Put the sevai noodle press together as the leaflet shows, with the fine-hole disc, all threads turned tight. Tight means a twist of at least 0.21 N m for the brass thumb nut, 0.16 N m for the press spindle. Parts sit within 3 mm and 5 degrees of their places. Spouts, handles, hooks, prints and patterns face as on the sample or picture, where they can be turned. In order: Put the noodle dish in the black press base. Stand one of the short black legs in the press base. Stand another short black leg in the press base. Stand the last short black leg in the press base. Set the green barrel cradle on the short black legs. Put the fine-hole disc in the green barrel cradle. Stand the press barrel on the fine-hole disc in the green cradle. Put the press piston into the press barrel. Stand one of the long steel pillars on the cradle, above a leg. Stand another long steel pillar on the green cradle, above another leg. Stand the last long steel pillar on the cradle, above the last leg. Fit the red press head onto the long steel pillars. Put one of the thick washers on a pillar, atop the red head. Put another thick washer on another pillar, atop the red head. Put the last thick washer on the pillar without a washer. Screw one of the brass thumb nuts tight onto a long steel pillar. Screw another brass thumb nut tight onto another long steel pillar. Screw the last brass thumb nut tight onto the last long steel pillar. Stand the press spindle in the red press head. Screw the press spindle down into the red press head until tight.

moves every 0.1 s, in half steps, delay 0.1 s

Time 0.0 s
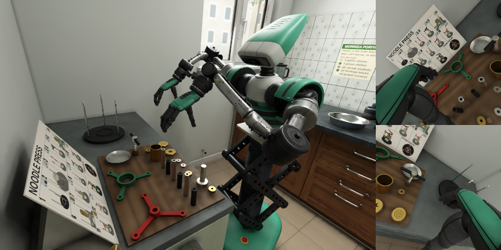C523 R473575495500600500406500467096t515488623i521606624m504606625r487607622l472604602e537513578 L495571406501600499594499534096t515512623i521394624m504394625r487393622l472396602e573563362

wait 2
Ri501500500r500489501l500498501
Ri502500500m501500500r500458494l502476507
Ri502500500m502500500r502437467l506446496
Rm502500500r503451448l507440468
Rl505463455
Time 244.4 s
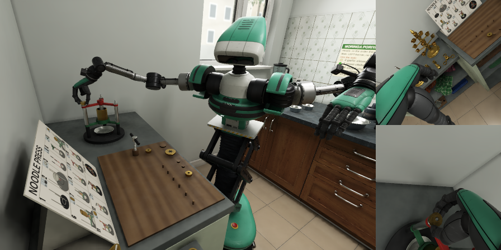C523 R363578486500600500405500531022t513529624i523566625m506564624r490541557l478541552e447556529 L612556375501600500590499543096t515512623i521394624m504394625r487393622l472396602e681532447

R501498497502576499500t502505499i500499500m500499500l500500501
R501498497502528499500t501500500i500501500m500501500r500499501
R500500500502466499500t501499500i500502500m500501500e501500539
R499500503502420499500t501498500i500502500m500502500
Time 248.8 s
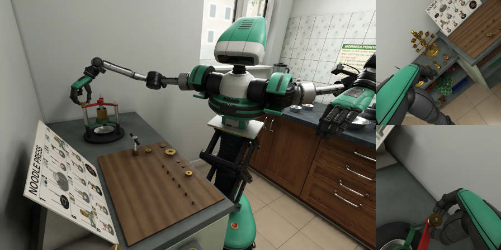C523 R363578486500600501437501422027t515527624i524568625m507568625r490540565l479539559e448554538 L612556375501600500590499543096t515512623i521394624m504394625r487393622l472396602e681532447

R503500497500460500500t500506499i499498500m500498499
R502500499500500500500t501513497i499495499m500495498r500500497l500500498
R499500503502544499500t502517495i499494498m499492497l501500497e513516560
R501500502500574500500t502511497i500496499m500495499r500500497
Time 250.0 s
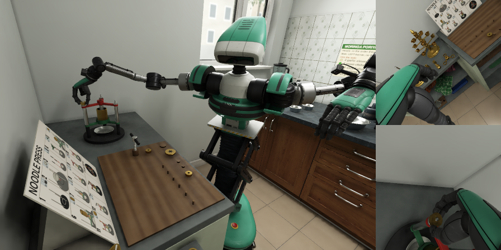C523 R364578486500600500404500529022t514529624i523566625m506565624r490540558l479540552e447556530 L612556375501600500590499543096t515512623i521394624m504394625r487393622l472396602e681532447

R499498498502580499500t501505499i500498500m500498500l500499500
R499498498502532499500t501500500i500501500m501501500r500499501l500499501
R500500500502472499500t501499500i500502500m500502500
R501500502501424497500t501499500i500502500e507502586
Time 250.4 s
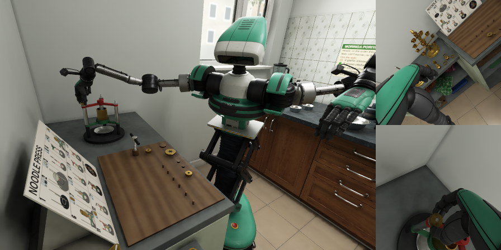C523 R363578485500600501425499566024t513527624i523566625m506566625r491540558l478540552e446556521 L612556375501600500590499543096t515512623i521394624m504394625r487393622l472396602e681532447

R502500504501396497500t501498500i500503500m500502500
R502500504499386498500i500502500
R503498501497384499500i500501500
R500498500497384499500t500498500m500501500r500500501l501500501
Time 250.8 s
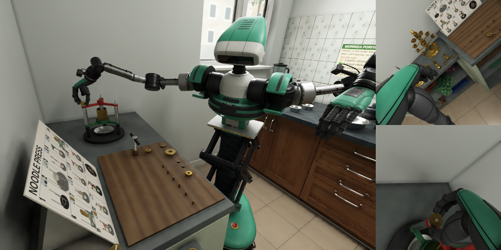C523 R363578486501600502401500513029t514525624i523569625m506568625r491540558l478540552e448555536 L612556375501600500590499543096t515512623i521394624m504394625r487393622l472396602e681532447

R500496500498384501500m500501500r500500503l501499502
R498498501498384501500t501502500m500498500r499501507l500499507
R497498503498394501500t501505500i500496500m500495500
R496500502497406499500l500500504
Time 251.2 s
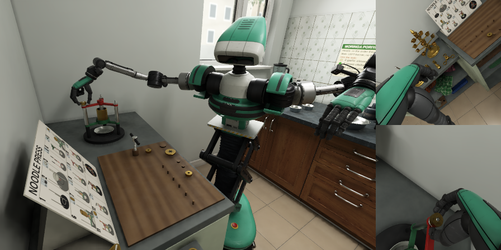C523 R364578486500600502427501431029t515525624i523569625m506568625r490540564l479539557e449554540 L612556375501600500590499543096t515512623i521394624m504394625r487393622l472396602e681532447

R497500499497420499500i500496500m500499500
R501500497500448500500t500503499i500499500m500498499
R504498498501486502500t501511497i499495499m500495498r500500498l501501498
R502498504503532501500t502519494i499493498m500492497r500500497
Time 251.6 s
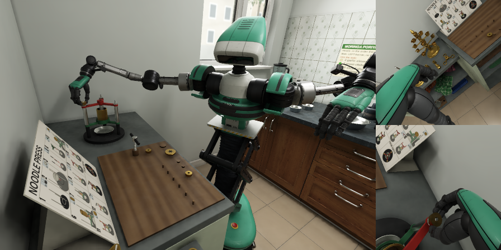C523 R363578486501600500464501407024t515527624i524567625m506566625r490541566l478539559e446551528 L611556375501600500590499543096t515512623i521394624m504394625r487393622l472396602e681532447

R501498502500568500500t502517495m500493497l501500497e517520584
R502498499500590500500t502515496m500492498r500500497l501500498
R504498498500604500500t502514496m499493498r500500497l501500498
R503498497500612500500t502513497l500500498
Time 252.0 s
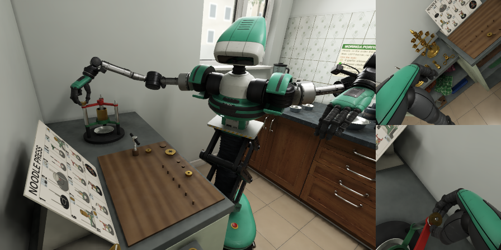C523 R363578486500600502426501432021t514530624i524567625m507565625r490541562l479539556e450554542 L612555375501600500590499543096t515512623i521394624m504394625r487393622l472396602e681532447

R503500497498616501500t502512497m500494498r500500497l500500498
R501500497498616501500t503511497i499494499l500500498
R499500498500616500500t503510498i499495499m500495498r500501497l500501498
R499498498500618500500t503509498l500501498
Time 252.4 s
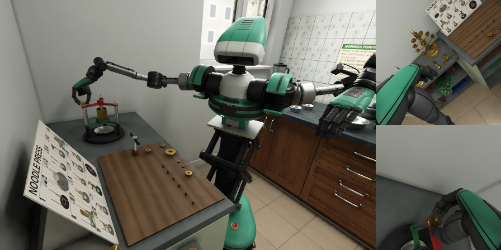C523 R363578486500600501400500504022t514529624i524567625m506565625r490540559l479540553e448556537 L612555375501600500590499543096t515512623i521394624m504394625r487393622l472396602e681532447

R498500496500618500500t503509498i499496499m500496499r500501498
R501498497502592499500t501505499i500498500m500498500r500500499
R501498497502548499500t500501500i500501500m500501500r500499501l500499501
R500500500502490499500t501500500i500501500m500501500e499496509
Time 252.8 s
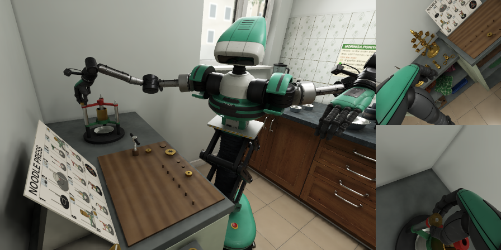C523 R364578486500600501425499567023t513528624i524566626m506565626r490541557l478540552e446556519 L612556375501600500590499543096t515512623i521394624m504394625r487393622l472396602e681532447

R500500500499438498500t501499500i500502500m500501500r500500501
R501500502499402498500t501498500i500503500m500502500
R501500502499388498500t500498500i500503500m500503500
R501500502500384500500t500497500
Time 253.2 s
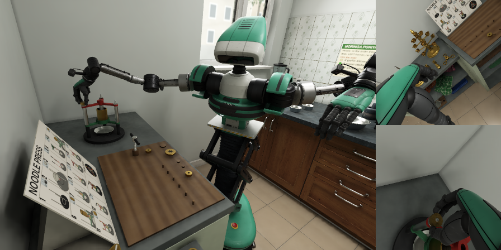C523 R363578485500600501404500529028t514526625i523569625m506568626r490541558l478540553e448556535 L612556375501600500590499543096t515512623i521394624m504394625r487393622l472396602e681532447

R501498502500384500500
R501496502500382500500m500501500r500500502l501500502e511480541
R498496501497382499500t501499500r500499504l501500503
R496496502497390499500t501506500i500495500m500495500r500499507l501500506
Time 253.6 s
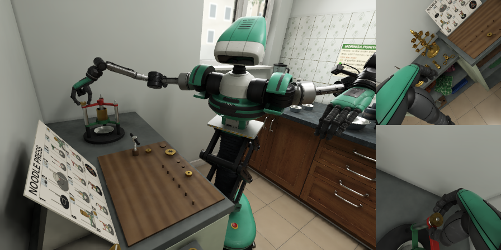C523 R364578486500600502413501451032t514524624i523571626m506570626r490541560l479539554e450553543 L612556375501600500590499543096t515512623i521394624m504394625r487393622l472396602e681532447

R496500502497404499500r500500506
R498500501498414501500i500495500l500500503
R502500499498440501500t500503499i500498499m500499499r500501500
Rt500507498i499496498m500498498r500500497l500500498
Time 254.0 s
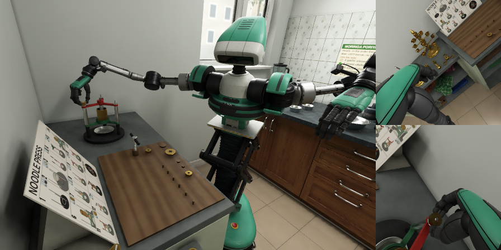C523 R363578486501600501460501409024t515528625i524568626m506566626r490540566l479539559e446552529 L611556375501600500590499543096t515512623i521394624m504394625r487393622l472396602e681532447

Rt501509497m500497498
Rt502510497i499495499r500500497l501500497
R502498499t502512497i499493499m500494498r500500497
Rt502514496i499491498m500493497r500500497l501501498
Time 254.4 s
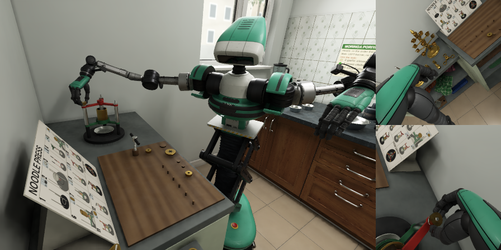C523 R363578486501600500465501406023t515529624i523568625m506566625r490540563l479539557e446551528 L612555375501600500590499543096t515512623i521394624m504394625r487393622l472396602e681532447

Rr500500497l500500498
R500498500500512500500t502515496m500493498r500500497l500500498
R501498502500542500500t502514496l500500498
R501498502500572500500r500501498l500501498
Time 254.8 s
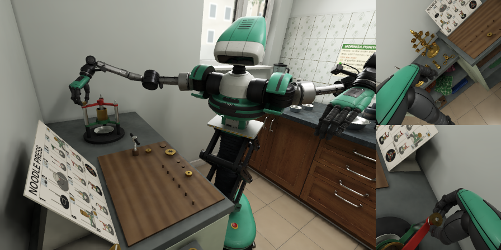C523 R363578486501600501463501407022t514529624i523567625m506565624r490540559l479540554e446552529 L612556375501600500590499543096t515512623i521394624m504394625r487393622l472396602e681532447

R502498499500592500500t502513496i499493498m500495498l500501498
R502498499500606500500t503512497r499501498
R503500497500614500500r499501499l500501499
R501500497500616500500m500495499l500501499
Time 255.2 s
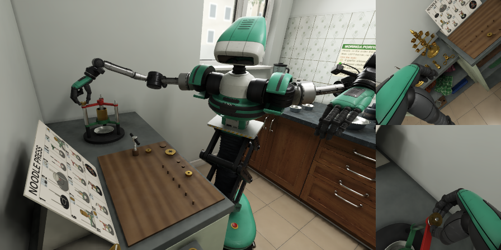C523 R363578486501600501418501443022t514529624i524567625m506565625r490541557l479541552e450554543 L612555375501600500590499543096t515512623i521394624m504394625r487393622l472396602e681532447

R501498497500616500500t502511497r500502499e488512451
R499498498500616500500
R499500498500618500500
R499500498500616500500t502510498i499495499m500497499
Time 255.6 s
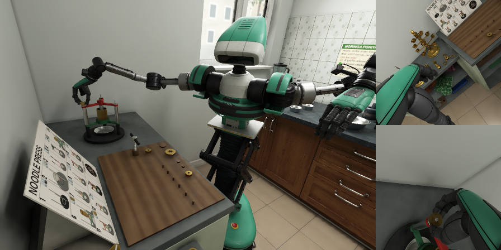C523 R363578486500600501404500527022t514528624i524566625m506564625r490543556l478542551e447557531 L612556375501600500590499543096t515512623i521394624m504394625r487393622l472396602e681532447

R501498497502584499500t501505499i500498500m500499500
R501498497502538499500t501501500i500501500m500501500
R500500500502478499500t501499500i500502500m500501500
R501500502499428498500t501499500i500502500m500501500
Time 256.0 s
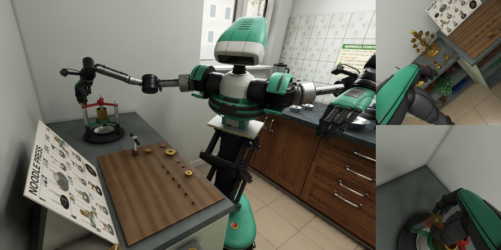C523 R363578485500600501427499568023t513528624i524567625m506565626r490543556l478542551e446556519 L612556375501600500590499543096t515512623i521394624m504394625r487393622l472396602e681532447

R501500502499398498500t501498500i500503500m500502500e510496609
R501498502499386498500t500498500m500502500
R501500502500384500500i500500499
R503498501498382501500t500499500i500499500m500502500r500499501l500500501
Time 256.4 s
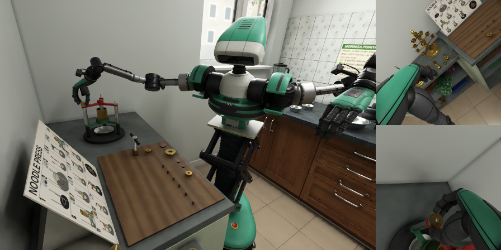C523 R363578486501600502400501505029t514525624i524570625m505568626r490543556l478542551e449555540 L612556375501600500590499543096t515512623i521394624m504394625r487393622l472396602e681532447

R500498500497384499500m500502500r500500503l500499501
R498496501497384499500t501501500i500501501m501498500r500498509l501497509
R496498502497392499500t501505500i500496500m501495499r500498509
R496500502498406501500m501495500
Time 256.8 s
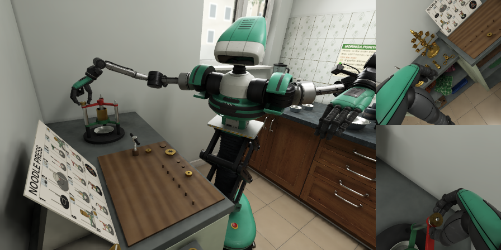C523 R364578486501600501426501432029t515525624i524569625m506568626r490541562l479539556e449554540 L612556375501600500590499543096t515512623i521394624m504394625r487393622l472396602e681532447

R498500501498418501500t500501500i500499500m500499500
R502500499500446500500t500506498i499497499m500497498r500500499l500501499
R504500498501482502500t501512496i499494498m500495497r500500497l501500497
R503500501503528501500t501515496i499493498m500494498l501500497
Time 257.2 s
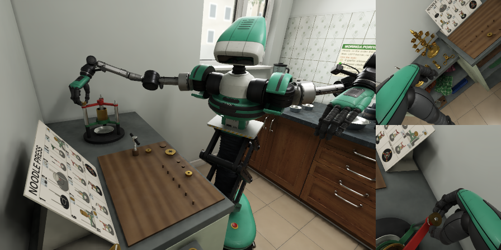C523 R363578486501600500465501406024t515528624i523567625m506565625r490540565l479539559e446551528 L611556375501600500590499543096t515512623i521394624m504394625r487393622l472396602e681532447

R501498502500564500500t502517495i499493498m500493498r500500497l501500497
R503498501500588500500t503517495i499492498m499492497r500500497
R504498498500602500500t504517495i499491498m499491497r500500497l500500498e517492569
R503498497500612500500r500500497l500500498
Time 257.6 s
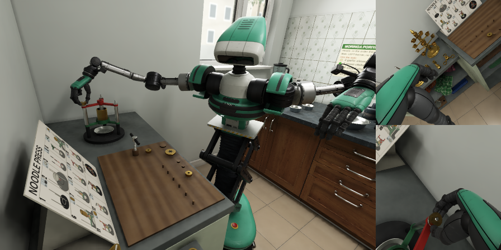C523 R363578486500600501428501431021t514530623i524567625m506565625r490540561l479539556e450554542 L612556375501600500590499543096t515512623i521394624m504394625r487393622l472396602e681532447

R501500497498616501500t504515496l500500498
R501500497500616500500i499492498m500493498r500501497l500501498
R501498497500616500500t504514496m500494498l500501498
R498500496500618500500t503513496i499493498m500495498
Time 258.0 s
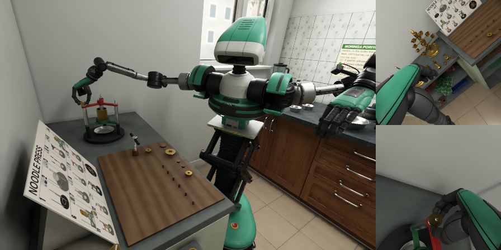C523 R363578486500600501400500502021t514529624i524567625m506564625r490541558l479540553e448556537 L612556375501600500590499543096t515512623i521394624m504394625r487393622l472396602e681532447

R498500496500618500500t503512497i499494499r499501499l500501499
R500498496502596499500t502507498i499497499m500498499r500501499
R501498497502552499500t501502500i500501500m500500501r500500501l500500501
R499498498502498499500t501500500i500501500m500501500r500499501l500499501
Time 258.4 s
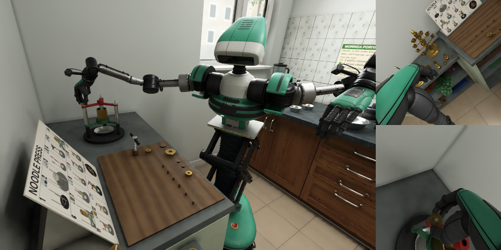C523 R364578486500600500422500563022t513529624i524566625m506564625r490542557l478541552e446557521 L612556375501600500590499543096t515512623i521394624m504394625r487393622l472396602e681532447

R498500501502442499500t501499500i500502500m500501500e503502564
R501500502502406499500t501499500i500502500m500502500
R502500504499388498500t501498500i500503500m500502500
R501500502499384498500i500501500
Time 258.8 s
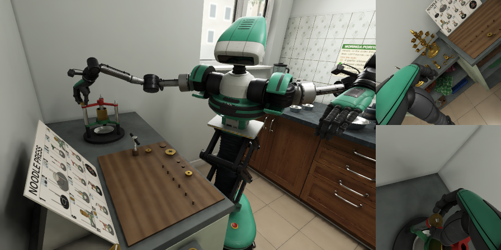C523 R363578485500600502405499531027t514526624i524569625m505567625r490541558l478540553e448556534 L612556375501600500590499543096t515512623i521394624m504394625r487393622l472396602e682532447

R501498502499384498500
R500496500498384501500t501499500m500502500r500500502l501500502
R498496501498384501500t501499500l500500503
R496498502498388501500t501504500i500496500m501500500r500500508l501499506
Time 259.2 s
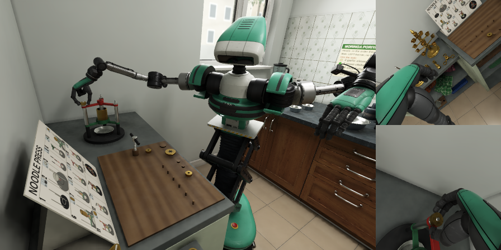C523 R364578486500600502411501454030t514525624i524570625m505569625r490541559l478540554e450554543 L612556375501600500590499543096t515512623i521394624m504394625r487393622l472396602e681532447

R496500502497400499500m501500500
R496500502497412499500i500496500
R502500499500438500500t500500501i500501500l500500501
R504498498501470502500t501510498i499494499m500495499r500500499l500500499
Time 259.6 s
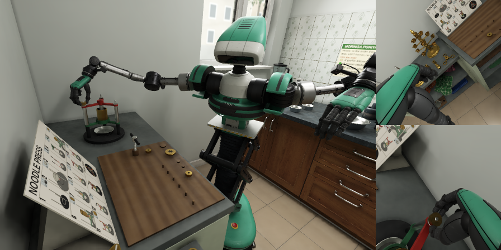C523 R363578486501600501453501412026t515528624i524568625m506569625r490540566l479539559e447554532 L612556375501600500590499543096t515512623i521394624m504394625r487393622l472396602e681532447

R503500501501496502500t502522493i498490497m500489496r500500497l500500498
R500500500500504500500t503529489i498486496m499486495l501500497
R498500501500528500500t503526489m499488495r500500497
R498498501502560499500t503527490i498485496m499487495r500500497l501501497e516516574
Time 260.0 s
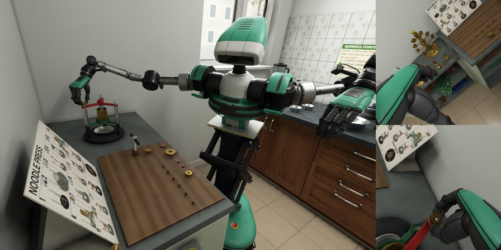C523 R364578486501600501463501407021t515530624i524565625m506566625r490540563l479539557e447553530 L612555375501600500590499543096t515512623i521394624m504394625r487393622l472396602e682532447

R500498500500586500500i498486496r500500497
R500498500498594501500t501526490r500500497l500500498
R500500500498596501500t501525490i498488496m500489496r500500497l500500498
R499500498500594500500t501523491i498489496m500490496l500500498
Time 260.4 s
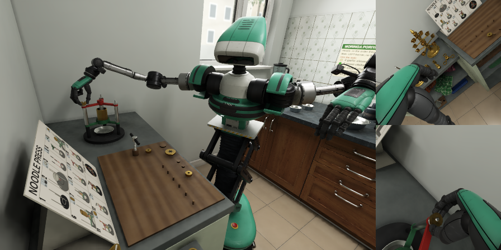C523 R363578486500600501419501442021t515530624i524565625m506566624r490540560l479539554e450554544 L612556375501600500590499543096t515512623i521394624m504394625r487393622l472396602e681532447

R499500498500596500500t502522492r500501498l500501498
R499498498500596500500t502521493i498490497m500490497r500501498
R500498500500596500500m500491497l500501499
R498498501500594500500r499501499l500501499
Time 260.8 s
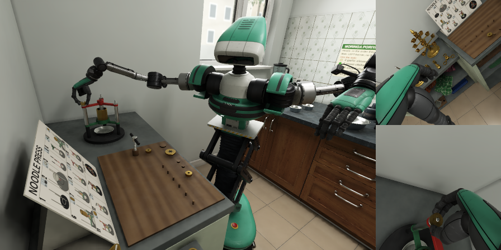C523 R363578485500600501400500503021t514529624i524564625m506566625r490541557l479540552e448556537 L612556375501600500590499543096t515512623i521394624m504394625r487393622l472396602e681532447

R498500501500596500500
R500500500502596499500
R501498502502572499500t505522493i499492498r500502499l500501500
R501498502502536499500
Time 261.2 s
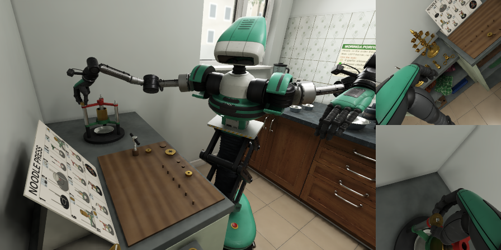C523 R363578485500600501422500563021t512530624i524564625m507567625r490542556l478541551e446556519 L612556375501600500590499543096t515512623i521394624m504394625r487393622l472396602e681532447

hold
Rt507521493
hold
Rt505514496i498494498m499493497
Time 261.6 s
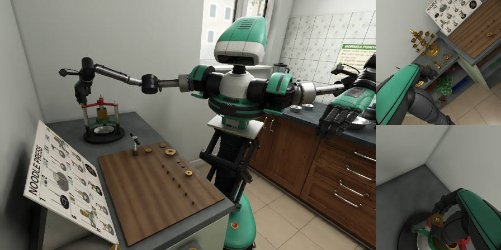C523 R363578485500600501428499569021t513530624i524564625m507567625r490543556l478542551e446556517 L612556375501600500590499543096t515512623i521394624m504394625r487393622l472396602e681532447

R501498502500498500500t501504499i499498499m500498499
Rt500499500i500501500m500501500
R501498502500496500500t500499500i500501500m500501500
R501500502500494500500t500499500i500502500m500502500
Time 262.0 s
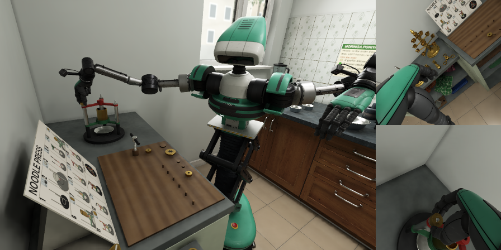C523 R363578485500600501427499568024t512527624i524565625m507568625r490543556l478542551e446556518 L612556375501600500590499543096t515512623i521394624m504394625r487393622l472396602e681532447

R501500502500494500500t500499500i500502500m500503500
R501500502500486500500t500498500i500503500m500503500
R500500500500454500500t500497499i500503500m500501500e503504558
R501500502500420500500t500498500
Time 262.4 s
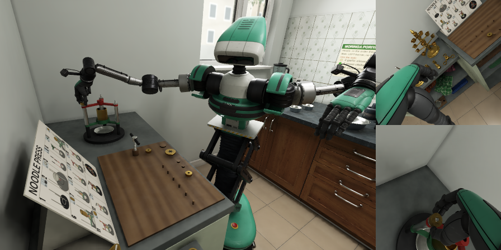C523 R363578485500600501422499562029t512525624i524568625m507571625r490543556l478542551e446557523 L612556375501600500590499543096t515512623i521394624m504394625r487393622l472396602e681532447

R502500504499398498500t501498500r500498502l500499502
R501498502497388499500r500499503l500499503
R500496500497384499500t502500500r500498507l501498505
R502496499498382501500i499501500r500500505l501499503
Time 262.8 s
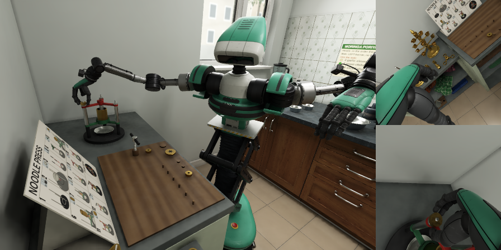C523 R363578486501600501400501497032t513523624i524570625m507571625r490542558l478541553e449555540 L612556375501600500590499543096t515512623i521394624m504394625r487393622l472396602e681532447

R500498500498382501500r500500502l501498504
R498498501498386501500t501503500i499497500m500497500r500499504l501499504
R496498502498398501500t501504500i500496500m500495500
R496500502498410501500t501504500i500496500l500500502
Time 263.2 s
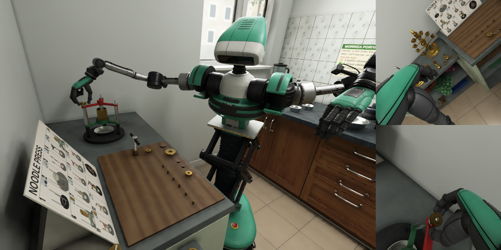C523 R363578486501600502431502428029t515525624i523569625m507569625r490541564l479539559e448555538 L612556375501600500590499543096t515512623i521394624m504394625r487393622l472396602e681532447

R499500498498428501500t500503500i500501500m500498500
R503500497500460500500t500503500i500501500m500501500
Rt500507498i500496499m499496499r500500499l500500499
R501500502501502502500t502518495i499489498m499491497r500500497l501500497
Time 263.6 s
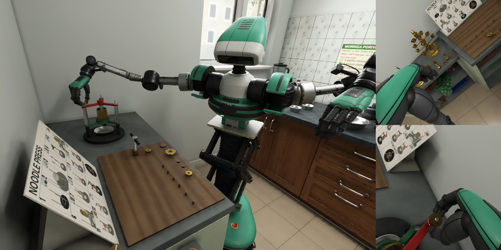C523 R364578486501600501465501406026t515527624i524569625m507567625r490540566l479539560e446552527 L612556375501600500590499543096t515512623i521394624m504394625r487393622l472396602e681532447

R498500501500516500500t502520494i499489497m499490496
R498498501500540500500t502520494m500490496r500500497l501501497e508514555
R500498500500562500500t503521493i498490497m500490496r500500497l501500497
R502498499500572500500t504525491i498490497m500489496l500500498
